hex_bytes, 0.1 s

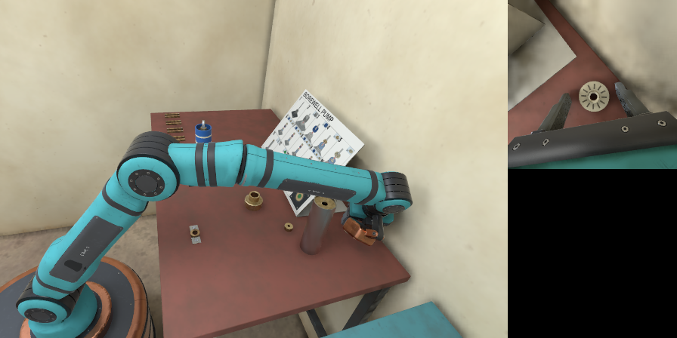R 390 602 596, 8 91 40, 98 0 -19, 75. Camera 624, 6 58 81, 99 -11 0

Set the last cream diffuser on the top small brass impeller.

800800800800800800511
